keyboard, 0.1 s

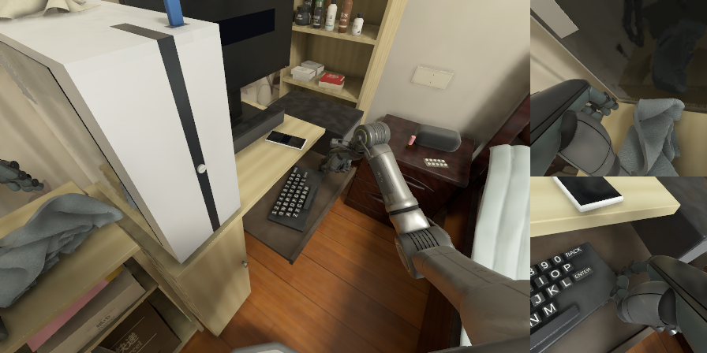R 241 616 597, -18 94 -28, -6 27 96, 0, tips 39 93 112, 34 130 144, 6 48 76, -12 44 70, -26 45 65. L -457 337 245, 0 100 0, 14 0 -99, 114, tips 18 13 147, 25 -124 148, 5 -124 149, -15 -125 145, -33 -123 122. Head -8 45. Camera 1250, 0 71 71, 100 0 0

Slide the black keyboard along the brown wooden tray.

-
